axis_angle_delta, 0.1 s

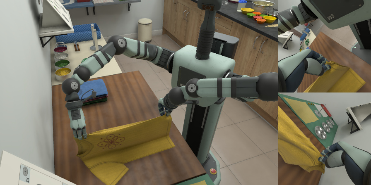R 651 -171 170, 1 1 -100, 52 85 1, 0, tips 15 36 103, 19 49 106, 2 45 105, -11 40 102. L 321 6 170, -1 1 -100, 48 88 0, 0, tips 14 -36 103, 17 -48 106, 2 -47 105, -11 -42 103. Base. Camera 938 401 835, -59 -54 -60, -67 74 0

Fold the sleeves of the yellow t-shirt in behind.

right position: -0.1 -0.2 -0.4; thumb: 0.3 3.1 -1.9; index: -0.3 -2.5 -1.2; middle: 0.1 -1.1 -0.6; ring: 0.0 0.0 0.0
left position: -0.2 -0.2 -0.5; thumb: 0.5 -3.1 -1.9; index: -0.1 2.4 -1.2; middle: 0.2 1.1 -0.6; ring: 0.0 0.0 0.0
base: 0.0 0.0 0.0
